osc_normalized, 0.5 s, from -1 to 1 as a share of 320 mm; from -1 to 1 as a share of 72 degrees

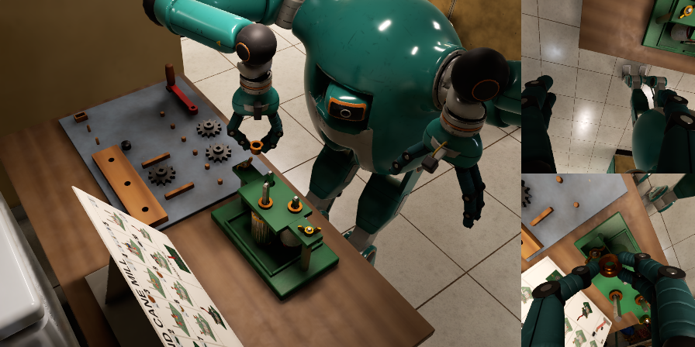R 394 -24 216, 0 0 -100, -78 62 0, 20, tips 0 -18 145, 12 19 146, -12 18 146. L 324 333 305, 0 0 -100, 0 -100 0, 126, tips 0 75 145, 12 -74 147, -12 -74 147. Base. Camera 926 521 928, -49 -48 -73, -72 70 2

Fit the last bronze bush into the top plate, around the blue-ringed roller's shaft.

[0.027, 0.158, -0.004, 0.000, -0.001, 0.008, 0.92, 0.000, 0.000, 0.000, 0.000, 0.000, 0.000, 0.000, 0.000, 0.000, 0.000, 0.000, 0.000, 0.000, 0.000, 0.000, -1.00, 0.000, 0.000, 0.000, 0.000, 0.000, 0.000, 0.000, 0.000, 0.000, 0.000, 0.000, 0.000]
